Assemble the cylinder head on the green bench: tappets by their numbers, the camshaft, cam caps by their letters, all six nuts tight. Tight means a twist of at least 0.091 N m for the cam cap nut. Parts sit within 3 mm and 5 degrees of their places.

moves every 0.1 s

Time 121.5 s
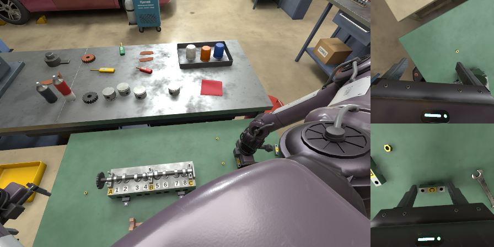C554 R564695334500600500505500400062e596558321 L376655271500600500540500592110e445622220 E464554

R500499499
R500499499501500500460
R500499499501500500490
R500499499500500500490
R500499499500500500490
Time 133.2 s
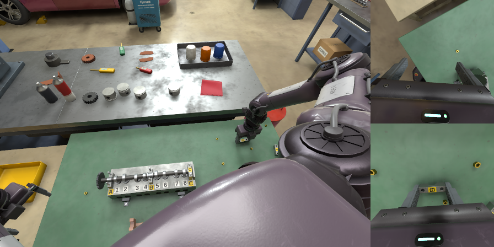C554 R574695364500600499597501524056e590562326 L376655271500600500540500592110e445622220 E464554

R500498499501500500490
R500499499500500499490
hold
R500499499500500500500
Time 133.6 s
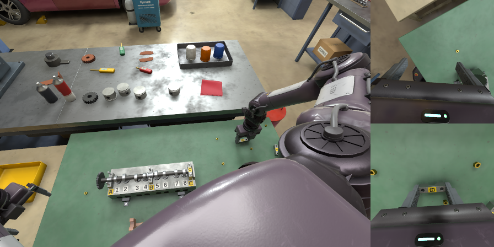C554 R574695364500600500597500524056e590562326 L376655271500600500540500592110e445622220 E464554

hold
hold
hold
hold
hold
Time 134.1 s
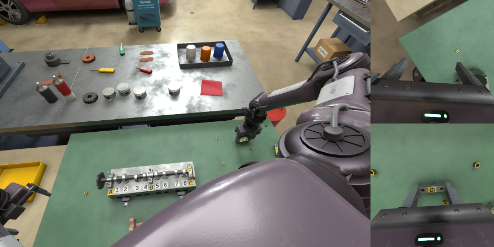C554 R574695364500600500597500524056e590562326 L376655271500600500540500592110e445622220 E464554

R497491497500501500500
R492483495500504500500
R480477489500509500500
R468474483500514500500
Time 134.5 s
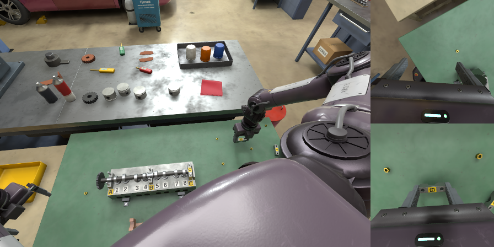C554 R568688361500600500599500514056e593559323 L376655271500600500540500592110e445622220 E464554

R461474480500517500500
R458476479500518500500
R458477479500518500500
R459477479500518500500
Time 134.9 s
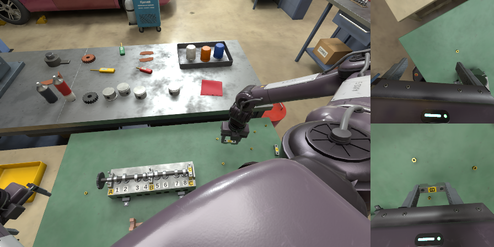C554 R550677352500600500599500487056e596556322 L376655271500600500540500592110e445622220 E464554

R459478479500518500500
R459478478500518500500
R458478478499518500500e485501514
R458479479499519500500e480501517
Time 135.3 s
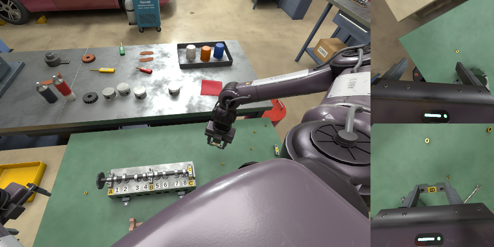C554 R531668342500600500592500460056e592556325 L376655271500600500540500592110e445622220 E464554

R458480479500519500500
R459480478500518500500
R459480478500518500500
R459482479500519500500
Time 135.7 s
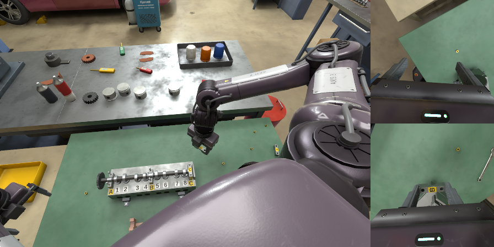C554 R513659333500600500577500436056e582558333 L376655271500600500540500592110e445622220 E464554

R459484479500519500500e462502520
R459486478500518500500
R459490478500518500500
R458495478499519500500e451502514
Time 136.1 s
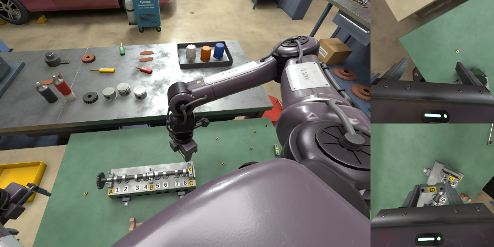C554 R497654325500600500559500419056e564559340 L376655271500600500540500592110e446622220 E464554

R459498479500519500500e447499511
R459499479500518500500e447498507
R459499478500518500500e448498503
R460499479500518501500e450495499
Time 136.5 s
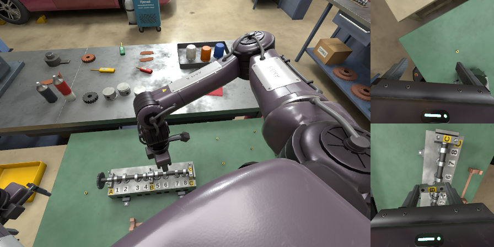C554 R477654314500600500530500405056e541559343 L376655271500600500540500592110e446622220 E464554

R464502481500517501500e454494496
R469504484500515500500
R481508490500509500500
R493512495
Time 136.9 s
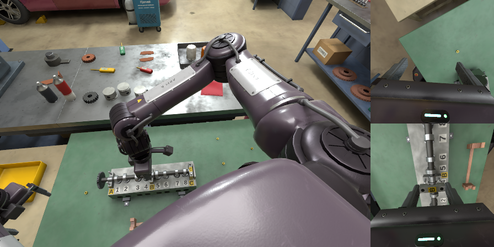C554 R466657308500600500513500401056e525559341 L376655271500600500540500592110e447622220 E464554

R500509499500501501500
hold
hold
hold
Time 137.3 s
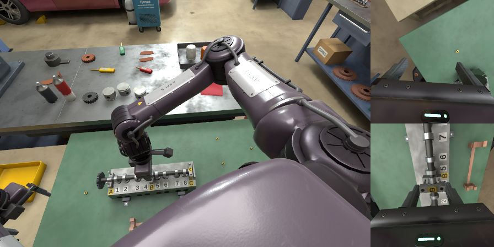C554 R465659308500600500512500401056e525560340 L376655271500600500540500592110e446622220 E464554

R500499499
hold
R500501499
R500504499
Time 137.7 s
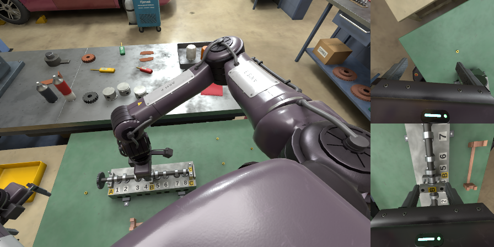C554 R465659308500600500512500401056e525560340 L376655271500600500540500592110e446622220 E464554

R500507500
R501507500
R501506499
R501506499
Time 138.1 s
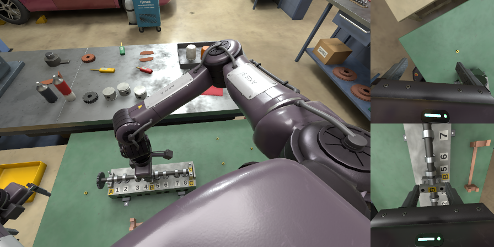C554 R465662308500600500512500401056e524562340 L376655271500600500540500592110e446622220 E464554

R501504499
hold
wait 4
R502500499
hold
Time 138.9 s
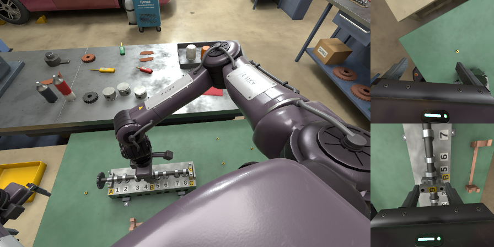C554 R465663308500600500512500401056e524563340 L376655271500600500540500592110e446622220 E464554

hold
R501499499
hold
R501502499
R501508499
R501511499
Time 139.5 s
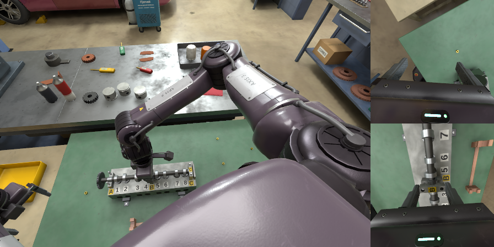C554 R465665308500600500512500401056e524564340 L376655271500600500540500592110e446622220 E464554

R501512499
R501509499
hold
hold
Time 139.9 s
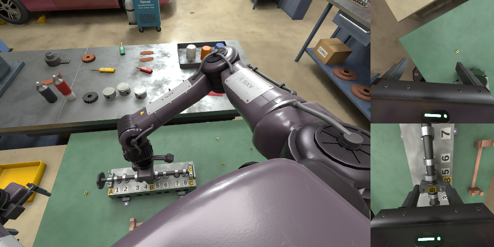C554 R465669308500600500512500401056e524566339 L376655271500600500540500592110e446622220 E464554

R501501499500500499513
hold
hold
hold
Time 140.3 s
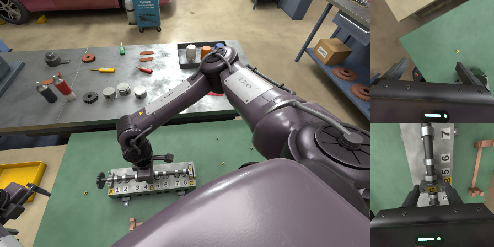C554 R465669308500600500512500401058e523566339 L376655271500600500540500592110e446622220 E464554

hold
hold
R502495500
R504487500
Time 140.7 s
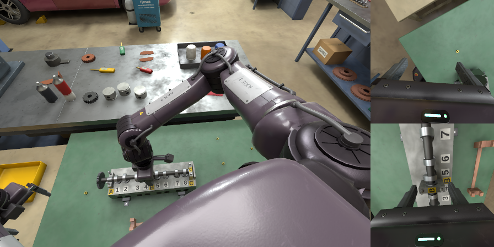C554 R466668308501600500512500401069e523566339 L376655271500600500540500592110e446622220 E464554

R513481503500501501500
R529477507500502500500e531483510
R542478511500502500500e541481509
R547483512500502500500
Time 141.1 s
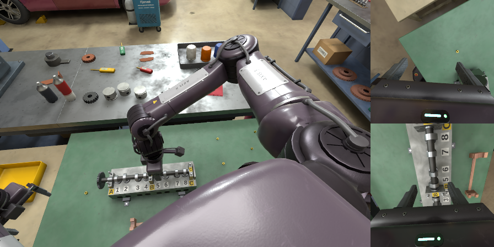C554 R477659312500600500510500401069e536559343 L376655271500600500540500592110e446622220 E464554

R549487512500502500500
R551489513500502500500
R551493513500502500500
R550496513500503499500
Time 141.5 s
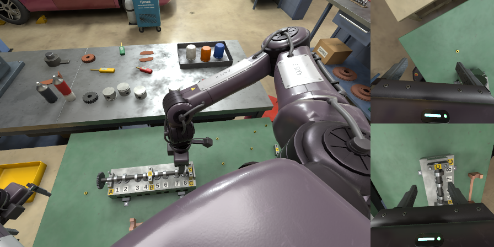C554 R499655318499600500507500400069e562555341 L376655271500600500540500592110e446622220 E464554

R551499513500503499500
R551502513500502500500
R551504513500502500500
R551506512500502499500
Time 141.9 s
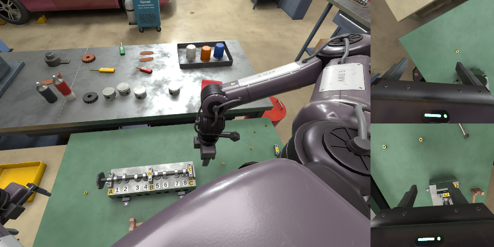C554 R521655324500600500503500400069e588554329 L376655271500600500540500592110e445622220 E464554

R550507512500503499500
R550508513500503500500
R550509513500502500500
R549509513501502500500e524497464
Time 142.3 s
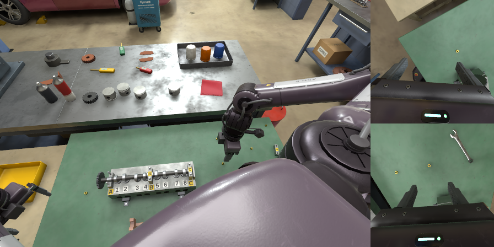C554 R543659331500600499499499400069e604552312 L376655271500600500540500592110e445622220 E464554

R549510512501502500500e520498467
R549510512500502500500e515498472
R549511512500502500500e510497478
R548511513500503499500e507498485
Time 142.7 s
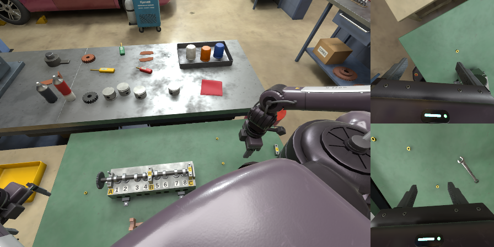C554 R565664337499600500496500400069e612551299 L376655271500600500540500592110e445622220 E464554

R549511512500503499500e504499489
R549512512501502500500e503497491
R549512512501502500500e501498498
R549512512500502500500e500500504
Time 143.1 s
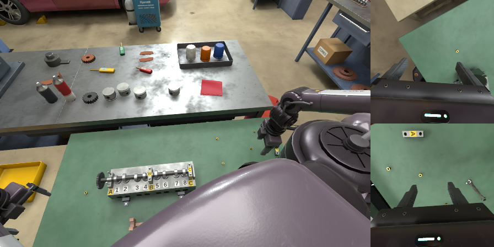C554 R587670344500600500492500400069e613550295 L376655271500600500540500592110e445622220 E464554

R548513512500502500500
R548513513501503499500e494497516
R545516511e490496524
R537522509500501500500e484501532
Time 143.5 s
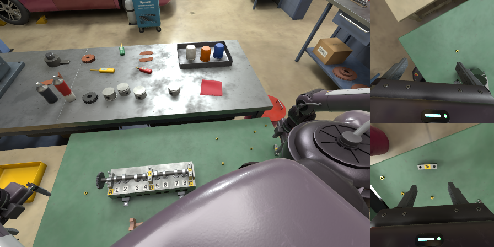C554 R609677350500600500489500401069e610549302 L375655271500600500540500592110e445622220 E464554

R524524506500501500500e483507532
R510521502e486509524
R502513499
R500504498
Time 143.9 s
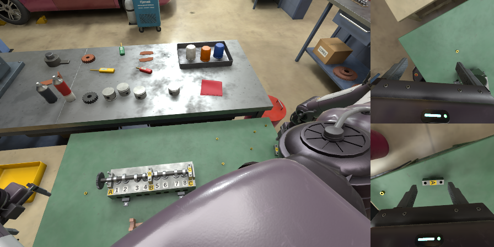C554 R615687352500600499488499401069e604552312 L375655271500600500540500592110e445622220 E464554

hold
hold
hold
hold
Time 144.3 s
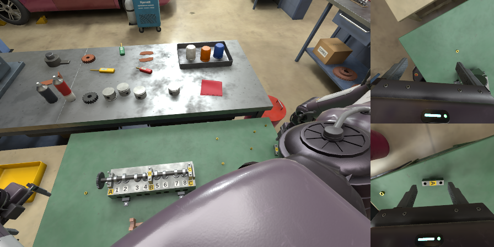C554 R615687352500600500488500401069e604552312 L376655271500600500540500592110e445622220 E464554

R499499499
R498499499
hold
hold
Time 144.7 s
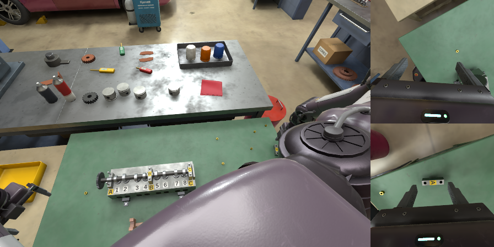C554 R615687352500600500488500401069e604552312 L376655271500600500540500592110e445622220 E464554

hold
R500503498500501500500
R500508497500503500500
R500512497
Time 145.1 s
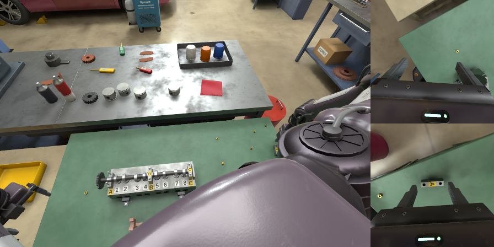C554 R615690351500600499486499401069e603553314 L376655271500600500540500592110e445622220 E464554

R500515498501501500500
R500513498
R500509499e494511505
R500504498
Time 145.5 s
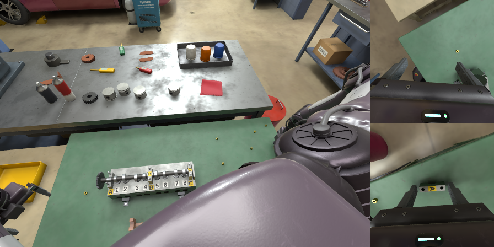C554 R615695351500600500485500401069e600557317 L376655271500600500540500592110e445622220 E464554

hold
R499499500
R500499499500500500460
R500499499500500500460
R500499499500500500460
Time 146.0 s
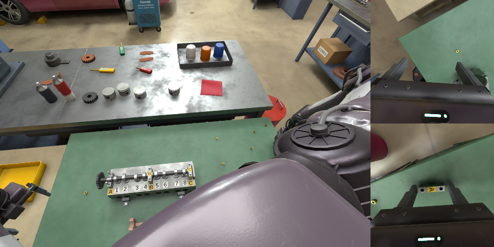C554 R615695351500600500485500401069e600558317 L376655271500600500540500592110e445622220 E464554

hold
R499499499500500500460
R499499499500500500490
R499499499500500500490
R500499499500500500490
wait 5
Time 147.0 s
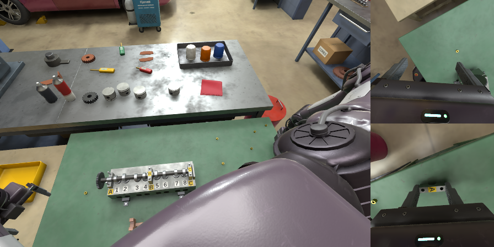C554 R615695351500600500485500401056e600558317 L376655271500600500540500592110e445622220 E464554

R496492498500499500500
R491484496500497500500
R477479493500492500500
R462477490500488500500
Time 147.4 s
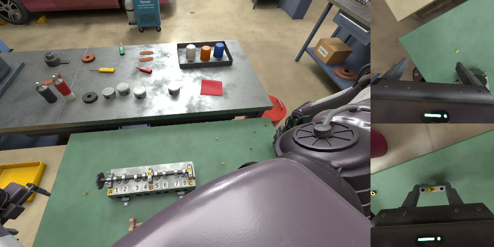C554 R612691350500600500489500401056e603553313 L376655271500600500540500592110e445622220 E464554

R454478489500485500500
R452479488500484500500
R451480488500484500500
R451481488500484500500
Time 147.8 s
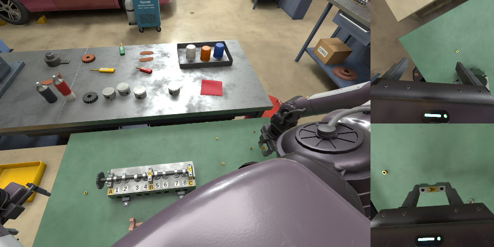C554 R591681345500600500512500401056e607547308 L376655271500600500540500592110e445622220 E464554

R451481487500484500500
R451481487500483500500
R451481487500483500500
R450482487500484500500
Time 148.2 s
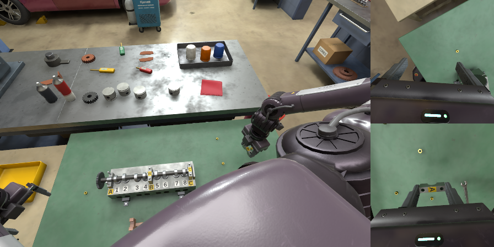C554 R567672339501600500540500409056e607547308 L376655271500600500540500592110e445622220 E464554

R450482487500484501500
R450482488499484501500
R450483487499483500500
R450483487500483500500
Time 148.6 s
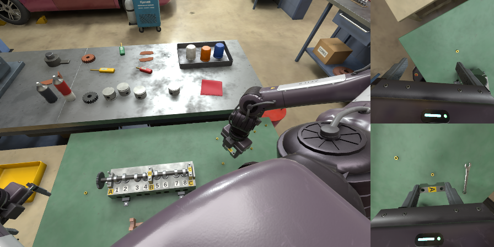C554 R545664333500600500563500422056e602551315 L376655271500600500540500592110e445622220 E464554

R450483487500484500500
R450484487500484500500
R449486487500483500500e464515532
R449487487500483500500e456514532
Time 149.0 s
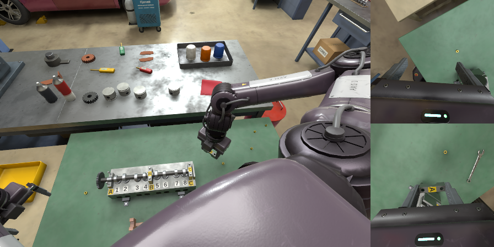C554 R522658328500600500581500441056e590558327 L376655271500600500540500592110e445622220 E464554

R449488487500483500500e452512530
R448490486500483500500
R448492486500483500500e441503525
R448494486500483500500e437493522
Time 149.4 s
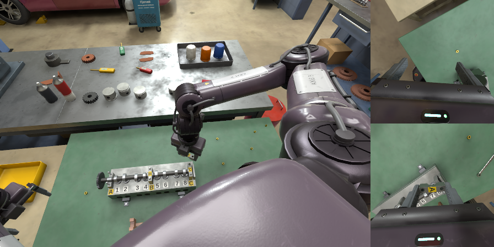C554 R499653322500600500593500464056e567562339 L376655271500600500540500592110e445622220 E464554

R448495486500482500500e435485517
R448496486500482501500e435481510
R448498487500483501500e438486503
R448499487500483500500
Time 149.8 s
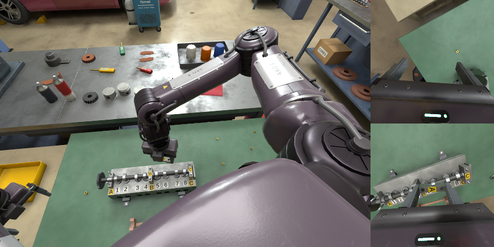C554 R476652316500600500600500491056e539556343 L376655271500600500540500592110e446622220 E464554

R448500486500482500500
R448501486500482501500
R448501487500483501500
R449501487500483501500
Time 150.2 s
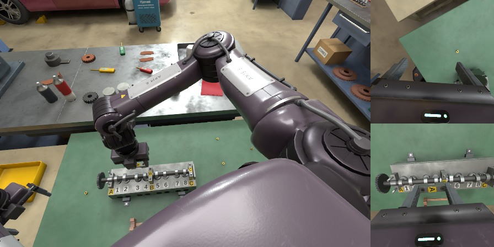C554 R453653310501600500598499518056e515557338 L376655271500600500540500592110e446622220 E464554

R449502487500482501500
R450503487500483501500
R456503488501485501500
R464504491501488501500
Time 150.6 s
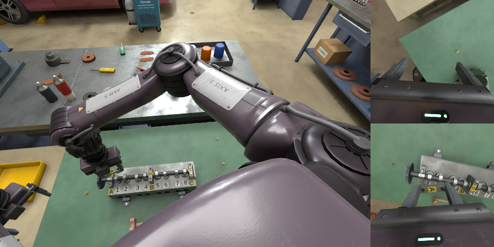C554 R431655304500600500590500543056e496558326 L377655271500600500540500592110e447622220 E464554

R479509495500493500500
R494513499500493500500
R501509500500477501500e494496495
R502502500500459501500e496489497
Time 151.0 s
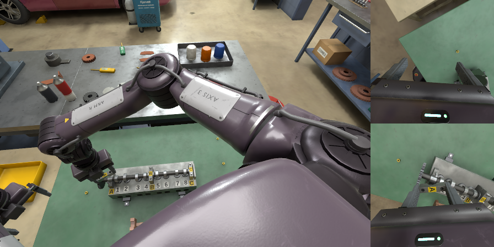C554 R425659303500600500579500562056e490558320 L377655271500600500540500592110e447622220 E464554

R502498500500452500500
R501499499500450500500
R501499499500450500500
R502499500500453500500
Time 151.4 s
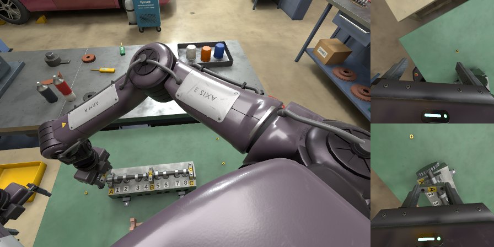C554 R425659303500600500514500599056e488552318 L377655271500600500540500592110e447622220 E464554

R502499501499471500500
hold
R502499500500499500500
hold
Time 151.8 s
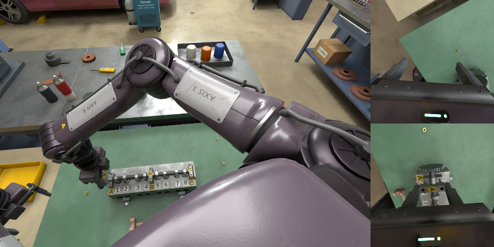C554 R425659303500600500488500599056e487550317 L377655271500600500540500592110e446622220 E464554

hold
hold
hold
R503499500
hold
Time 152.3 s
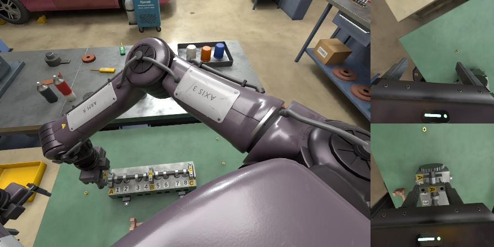C554 R425659303501600500489500599056e487550318 L377655271500600500540500592110e447622220 E464554

hold
hold
R502503500
R503508500
R502509500
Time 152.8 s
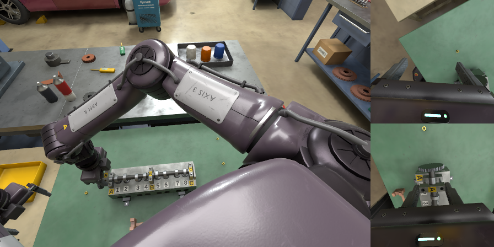C554 R425661303501600500489500599056e487551317 L377655271500600500540500592110e446622220 E464554

R501507501
R502505500
hold
hold
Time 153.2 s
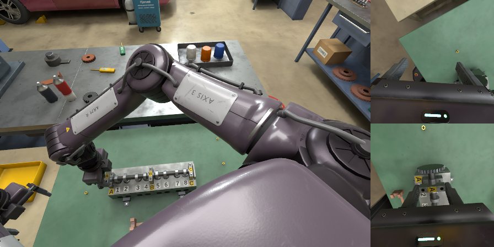C554 R425663304501600500489500599056e487553317 L377655271500600500540500592110e447622220 E464554

R502505500
R502511500
R502512500
R502510500e501514498
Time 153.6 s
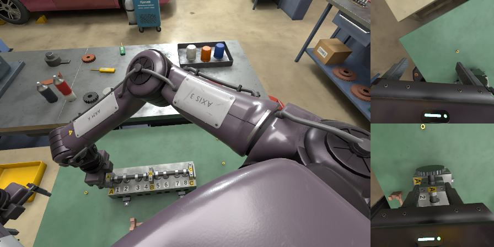C554 R425667304500600500489500599056e486556316 L377655271500600500540500592110e447622220 E464554

R502506499e500510498
hold
hold
hold
R502500500500500500513
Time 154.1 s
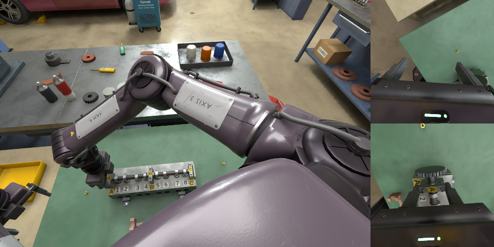C554 R425669304500600500489500599056e486557316 L377655271500600500540500592110e447622220 E464554

hold
hold
hold
hold
hold
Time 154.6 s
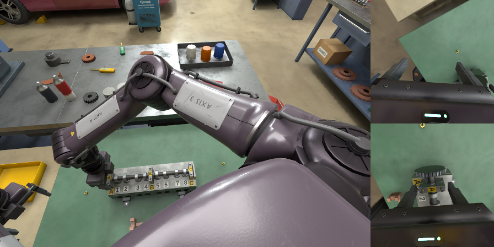C554 R426669304501600500489500599069e486558316 L377655271500600500540500592110e446622220 E464554

R501494499
R501486499
R503475500
R506462501
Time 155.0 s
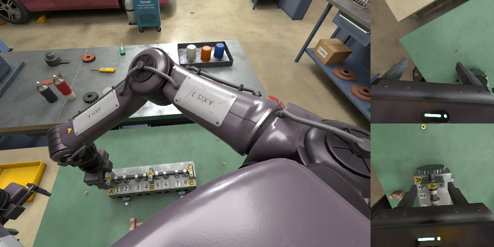C554 R426663304500600500489500599069e488554318 L377655271500600500540500592110e447622220 E464554

R516461503500502500460
R531472506500505500460
R543483509500507500460
R550491512500508500500
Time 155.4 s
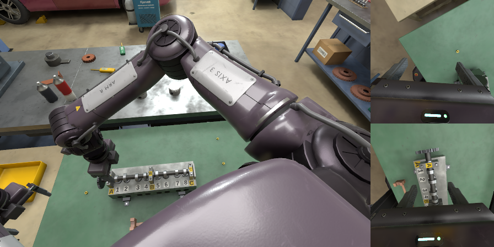C554 R438650307500600500495500600064e499544328 L377655271500600500540500592110e447622220 E464554

R552495512500509500460
R553496511500509500500
R553496510500509500500
R553497511500509499500
